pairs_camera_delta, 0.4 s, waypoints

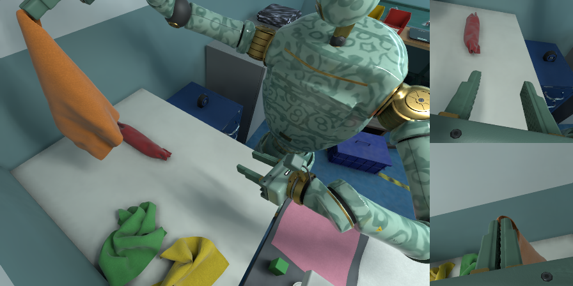R -306 -226 327, -56 81 -17, -81 -49 34, 2. L 88 49 493, -65 -30 70, 72 -53 44, 49. Base. Camera 1405, 4 -61 -79

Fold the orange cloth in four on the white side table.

R: position x=+36 y=+9 z=+7 rotation rx=+6.0 ry=+11.2 rz=-2.1 grip=+1 | L: position x=-1 y=+3 z=+0 rotation rx=+0.1 ry=-0.2 rz=-0.1 grip=-1 | base forward=+0 left=+0 turn_left=+0.0
